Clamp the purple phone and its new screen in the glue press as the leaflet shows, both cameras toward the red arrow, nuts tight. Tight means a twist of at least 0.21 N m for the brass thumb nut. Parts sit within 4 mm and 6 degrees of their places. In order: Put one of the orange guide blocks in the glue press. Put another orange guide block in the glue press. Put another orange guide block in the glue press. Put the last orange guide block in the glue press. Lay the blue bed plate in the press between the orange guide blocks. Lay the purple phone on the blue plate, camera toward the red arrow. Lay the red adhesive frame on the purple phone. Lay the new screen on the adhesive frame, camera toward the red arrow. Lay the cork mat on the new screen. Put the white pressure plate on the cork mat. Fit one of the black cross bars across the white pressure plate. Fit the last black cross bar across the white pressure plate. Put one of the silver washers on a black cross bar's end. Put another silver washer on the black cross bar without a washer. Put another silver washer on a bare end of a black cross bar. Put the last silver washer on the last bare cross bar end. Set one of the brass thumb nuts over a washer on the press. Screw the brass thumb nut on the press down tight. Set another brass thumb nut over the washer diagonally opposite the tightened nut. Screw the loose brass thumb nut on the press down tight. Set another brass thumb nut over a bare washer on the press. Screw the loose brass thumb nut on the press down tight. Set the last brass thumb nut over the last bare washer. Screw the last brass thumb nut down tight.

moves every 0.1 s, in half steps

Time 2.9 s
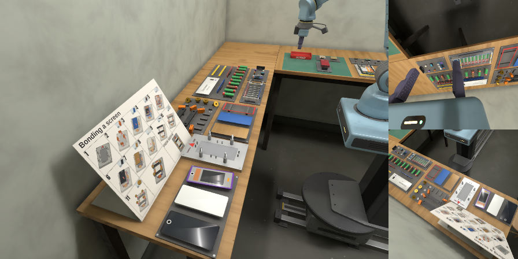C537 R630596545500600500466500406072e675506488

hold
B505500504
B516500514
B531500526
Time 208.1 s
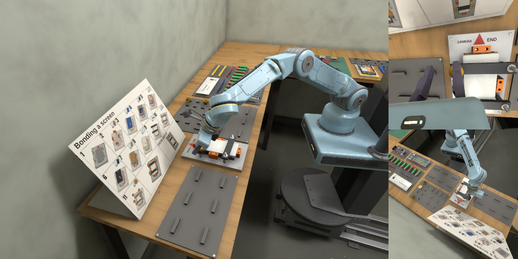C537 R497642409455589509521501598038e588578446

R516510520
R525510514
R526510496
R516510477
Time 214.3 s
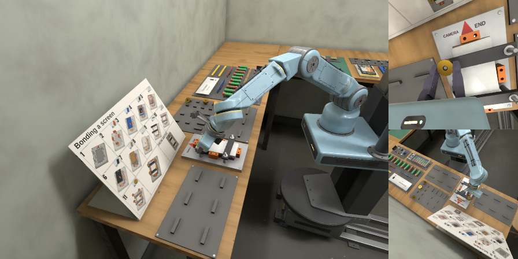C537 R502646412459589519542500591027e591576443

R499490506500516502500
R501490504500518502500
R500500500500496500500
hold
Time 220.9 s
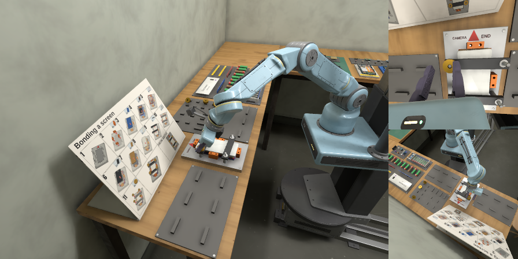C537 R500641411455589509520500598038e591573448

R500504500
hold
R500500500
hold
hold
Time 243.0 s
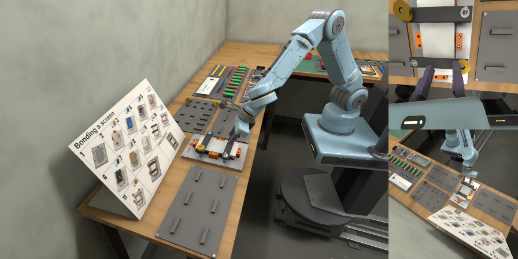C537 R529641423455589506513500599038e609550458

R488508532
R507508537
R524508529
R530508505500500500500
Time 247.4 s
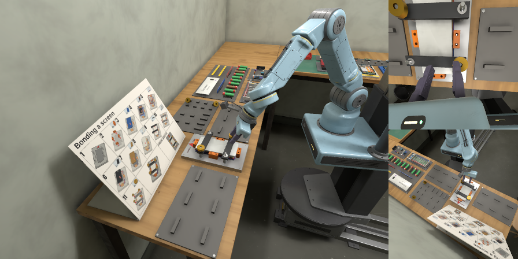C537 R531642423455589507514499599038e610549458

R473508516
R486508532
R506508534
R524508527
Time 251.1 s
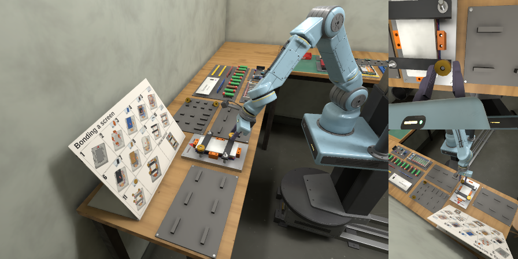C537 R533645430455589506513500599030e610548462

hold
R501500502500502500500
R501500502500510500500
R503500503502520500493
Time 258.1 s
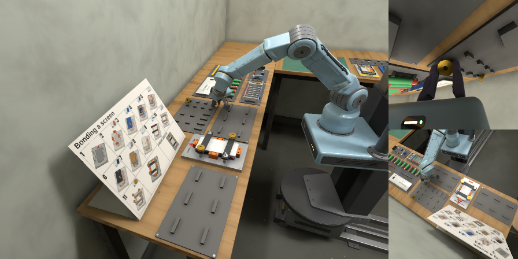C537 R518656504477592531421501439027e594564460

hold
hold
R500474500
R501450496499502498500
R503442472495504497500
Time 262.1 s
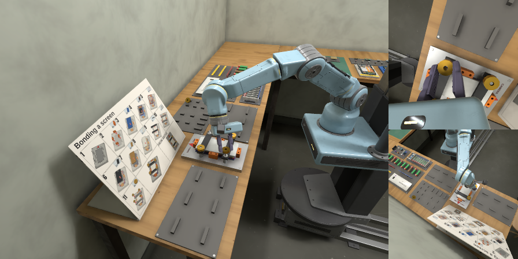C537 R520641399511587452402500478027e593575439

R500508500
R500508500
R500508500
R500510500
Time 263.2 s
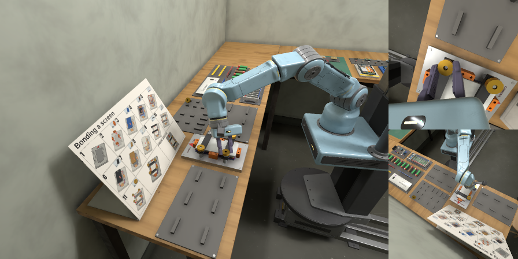C537 R520644399511587452402500478027e592576439

R494484499
R496472499
R508480500
R516496500
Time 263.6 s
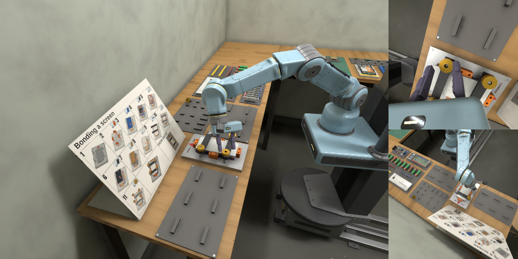C537 R520640399511587452402500478038e593575439

R513504499
R504504499
hold
R500502500
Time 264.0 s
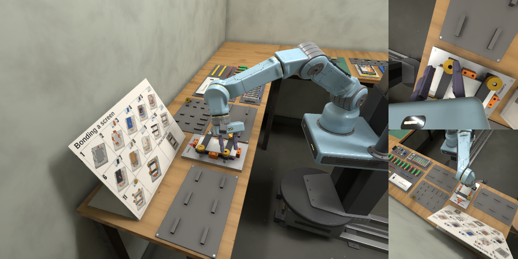C537 R522640398511587452402500478038e594574439

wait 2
R500500502
R503504513
R511508523
R522510518
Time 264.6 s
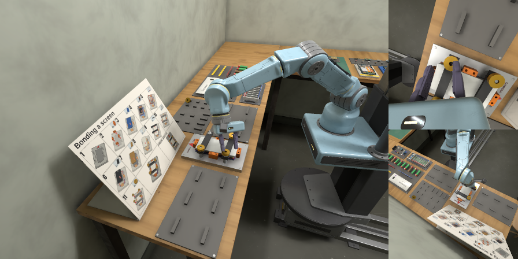C537 R523641401510587452402500478038e595572440

R532512504
R529512484
R515510473
R494510468
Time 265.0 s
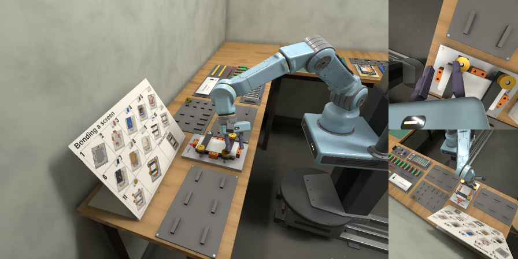C537 R528641399510587452402499478038e598568439

R473510475
R466510496
R469508515
R487508528
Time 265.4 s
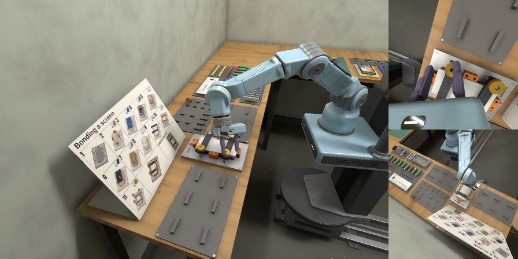C537 R522641397511587452402500478038e594574439

R505508530
R524508520
R533508506
R528508486
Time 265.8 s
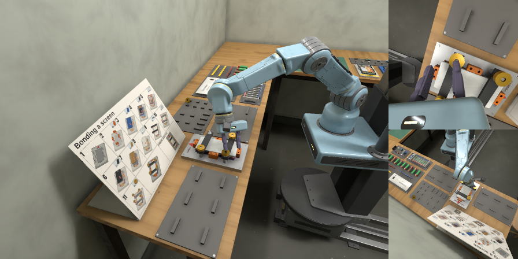C537 R526641401510587452402499478038e597569441

R513510472
R494510468
R476510473
R465508493
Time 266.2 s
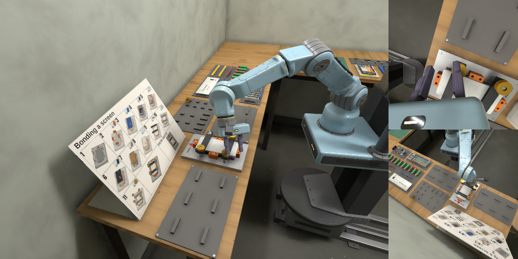C537 R525641396511587452402500478038e596571438

R469508515
R487508528
R506508532
R523508522
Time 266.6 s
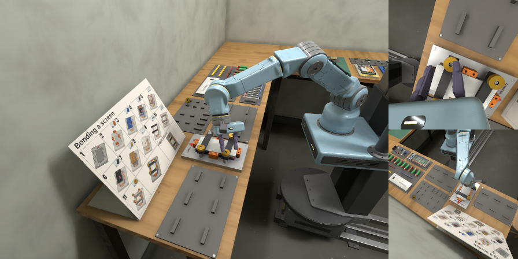C537 R523641401511587452402500478038e594572441

R534508504
R529508484
R513508472
R493508469
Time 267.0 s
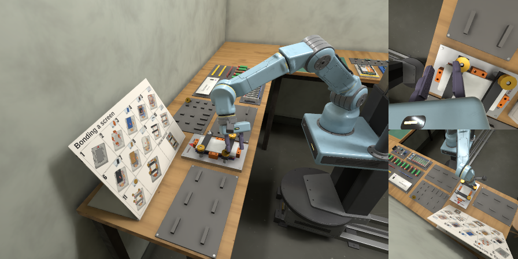C537 R528641399510587452402499478038e598568439

R475508475
R466510496
R469508515
R487508528
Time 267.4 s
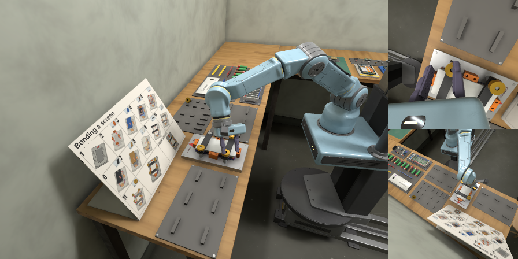C537 R523641397511587452402500478038e594574439

R504508532
R523508522
R534508504
R529508484
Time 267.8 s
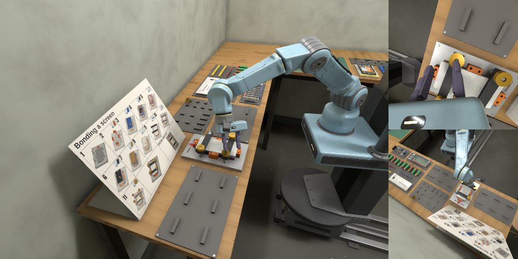C537 R525641402510587451402499478038e597569441

R514508470
R491510469
R475508475
R466508496
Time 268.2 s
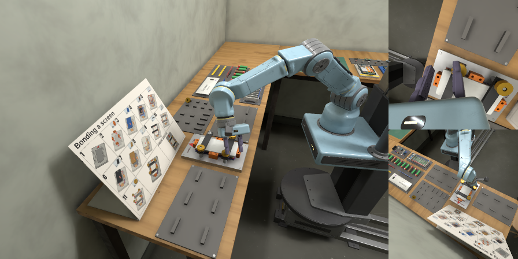C537 R525641396511587452402500478038e596571438

R470508513
R485508527
R504510532
R523508522
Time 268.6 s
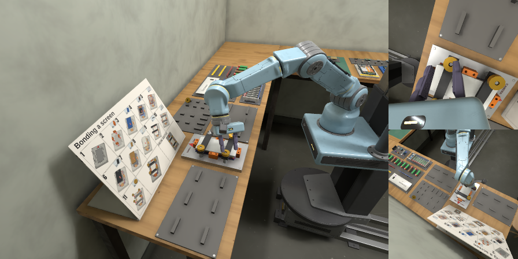C537 R523641400511587452402500478038e594572441

R533508506
R529508484
R515508473
R493508471
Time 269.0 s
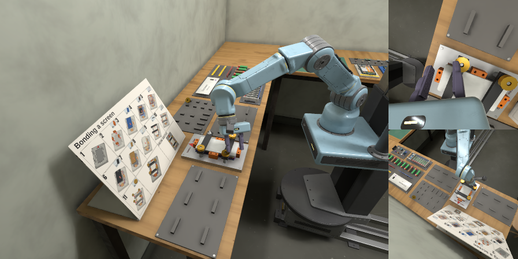C537 R528642399510587452402499478038e598568440

R477510478
R480510489
hold
hold
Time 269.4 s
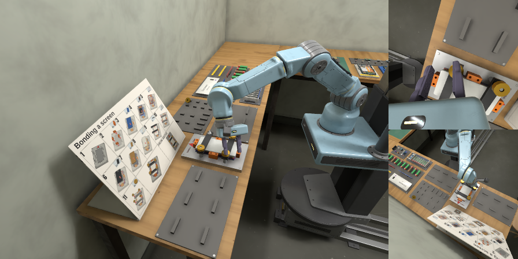C537 R525642396511587452402500478038e596572439

R494508499
R483508504
R472508512
R484510525501500502500
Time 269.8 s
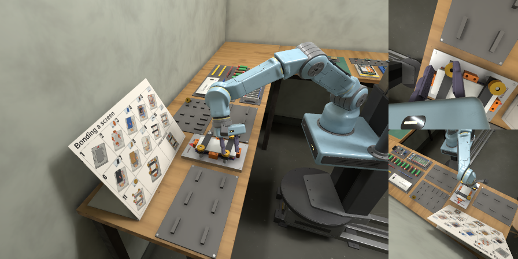C537 R522642397511587452402500478038e593574440

R503508530
R523508522
R533508506
R528508486
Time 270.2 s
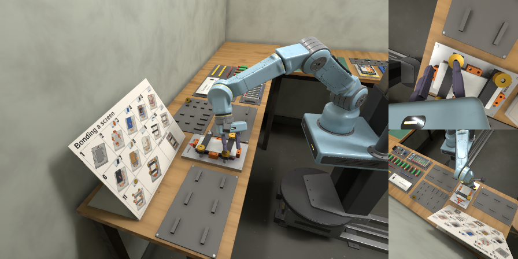C537 R525642401510587452402499478038e597569441

R513510472
R493510469
R475508475
R466508496
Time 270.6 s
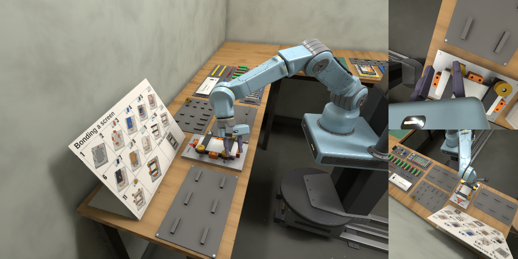C537 R525642396510587452402499478038e596572439

R469508515
R486508530
R504508534
R523508522
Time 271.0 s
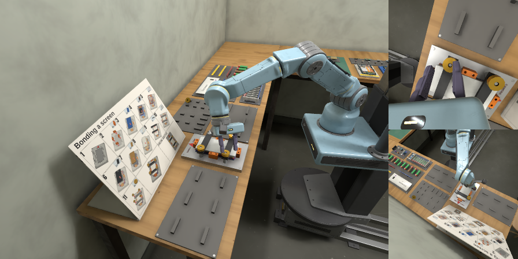C537 R522642400510587452402499478038e594572441

R533508506
R528508486
R513508472
R493510469
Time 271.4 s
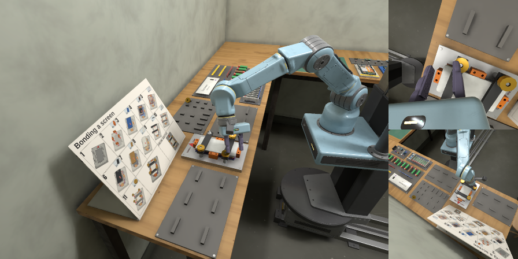C537 R527642399510587452402499478038e598569440

R475508475
R465508493
R468508513
R483508527
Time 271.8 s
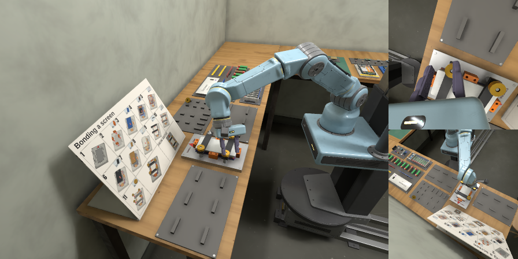C537 R522642397511587452403500478038e594574440

R502508533
R522508528
R533508510
R530508487
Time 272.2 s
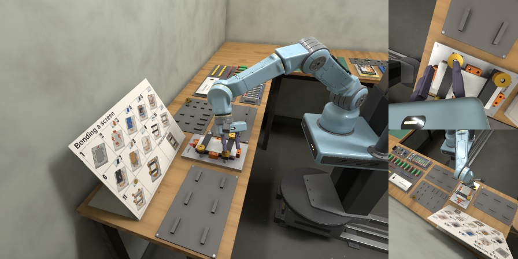C537 R525642401509587452402498478038e596569442

R518508469
R497508464
R478508472
R469508492
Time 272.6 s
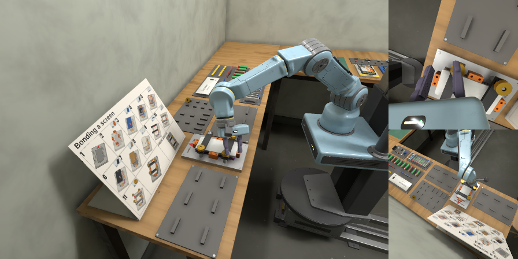C537 R525642396510588453402499478038e596571439

R473508510
R480508514
hold
hold
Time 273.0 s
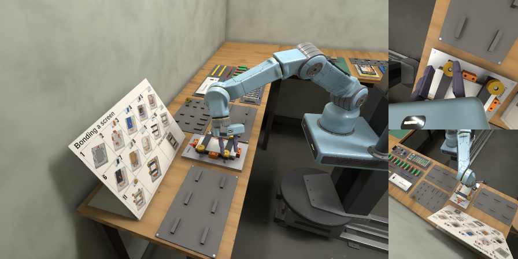C537 R522642397511587452403500478038e593574440

hold
R495500503
R490498506
R486498507
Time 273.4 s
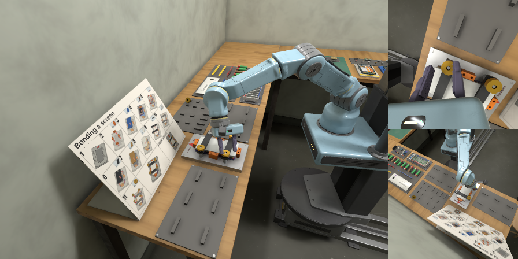C537 R521642398510587452402499478038e593575440

R484502506
R489514503
R498524501500500500485
R504516501
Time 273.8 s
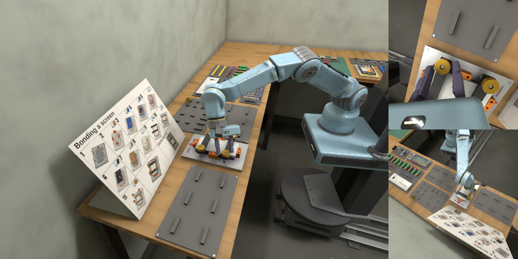C537 R519645399510587452402499478038e591577441

R508506502
hold
R496500499500502500500
R496500501500510500500
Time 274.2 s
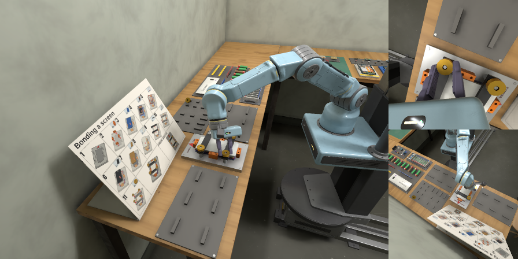C537 R520645399511587452402500478028e591576441

R496500501500520502493
R496500501500524502504
R496500501500524500500
R496500501500526500500
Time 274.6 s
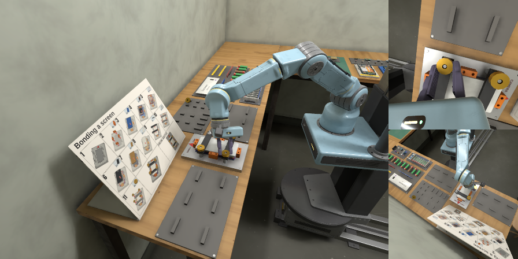C537 R520645400504587451400500493028e594573440

R494500500500526502500
R494500500500518502500
hold
hold
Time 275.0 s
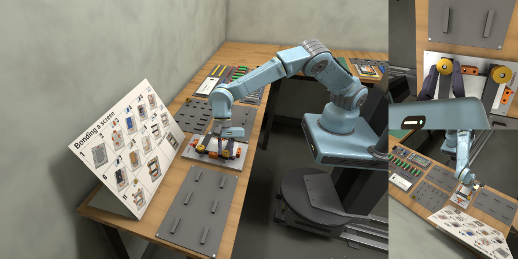C537 R520645400498587451400500503028e596571439

R498502500500500500500
hold
hold
hold
R500500500500500500500
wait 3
R500500500500500500510
hold
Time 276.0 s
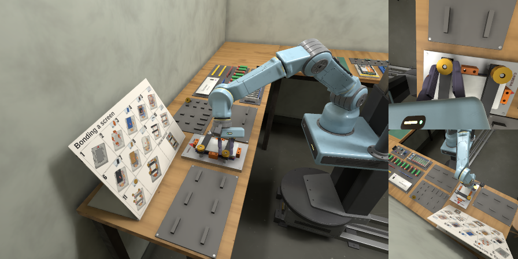C537 R520645400499587451400500502030e596571439

hold
hold
R498500500
R494500499500504500500
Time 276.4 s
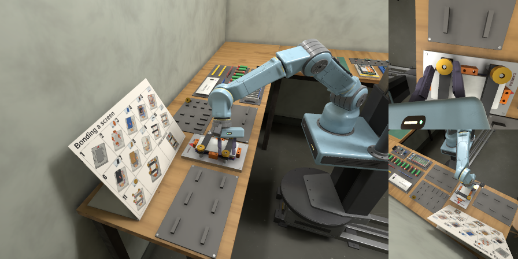C537 R520645400498587451400500503038e596571439

R492492498
R494466499500502500500
R496446507501504502500
R490446531503508503500
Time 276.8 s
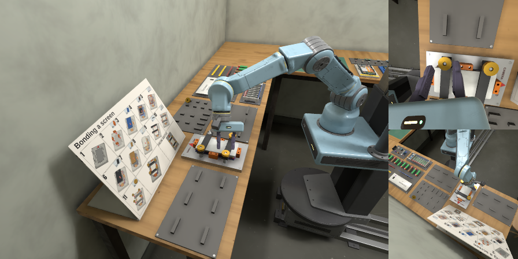C537 R518637401496588452400499506038e598569439

R482460557506512501500
R473480584508518502500
R470496598510522502500
R468500603512524503500
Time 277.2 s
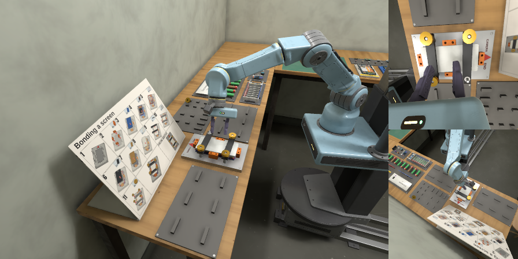C537 R512634420488590459402496520038e598565445

R468500605511524505500
R468500603511522505500
R468502603512524503500
R468504603512524503500
